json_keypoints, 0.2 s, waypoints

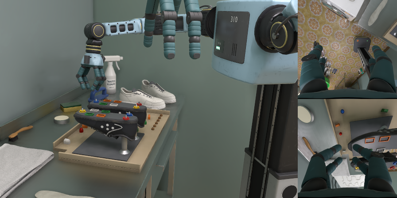R 521 -346 1109, 10 15 -98, -83 56 0, 25, tips 19 -21 131, 19 21 131, -19 20 131, -19 -21 131. L 430 388 1362, 0 0 -100, 0 -100 0, 112, tips 19 66 131, 19 -66 131, -19 -66 131, -19 66 131. Base. Camera 574 853 1413, -23 -93 -28, -97 23 3
{"right": {"points": [508.9, -363.5, 1226.8, 539.9, -358.4, 1108.7, 502.2, -333.1, 1108.6], "thumb": [18.5, -21.0, 130.7], "index": [18.6, 20.6, 131.5], "middle": [-18.6, 20.4, 131.4], "ring": [-18.6, -20.7, 130.8]}, "left": {"points": [429.9, 388.2, 1481.5, 429.8, 322.1, 1361.6, 429.6, 453.8, 1361.4], "thumb": [18.6, 66.1, 131.0], "index": [18.6, -66.1, 131.0], "middle": [-18.6, -66.1, 131.0], "ring": [-18.6, 66.1, 131.0]}, "base": [0.0, 0.0, 0.000]}

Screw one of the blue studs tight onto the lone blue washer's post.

{"right": {"points": [488.4, -432.4, 1102.1, 520.1, -426.8, 984.2, 482.1, -401.2, 984.1], "thumb": [18.5, -21.4, 131.7], "index": [18.6, 20.7, 131.4], "middle": [-18.6, 20.3, 131.5], "ring": [-18.6, -20.9, 130.7]}, "left": {"points": [429.7, 387.8, 1481.6, 429.8, 321.9, 1361.6, 429.6, 453.6, 1361.6]}, "base": [-0.1, -0.1, 0.000]}
